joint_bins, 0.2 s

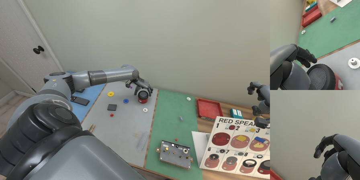R joints 31 77 -41 132 17 -48 59, 591 -180 1165, 49 0 -87, 82 34 46, 26, tips 17 17 108, 27 75 109, 6 44 74, -13 40 67. L joints 29 65 -43 92 91 -47 -38, 572 298 898, -1 1 -100, -58 81 1, 88, tips 17 6 123, 28 -98 125, 6 -100 125, -13 -40 66. Torso joints 762. Base. Camera 114 46 1515, 55 38 -74, 57 -82 0

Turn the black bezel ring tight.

128 128 128 129 127 127 128 70 128 128 128 128 128 128 128 128 128 128 128 128 99 124 143 153 43 142 239 234 128 128 128 128 128 128 128 128 128 128 128 128 129 128 128 128
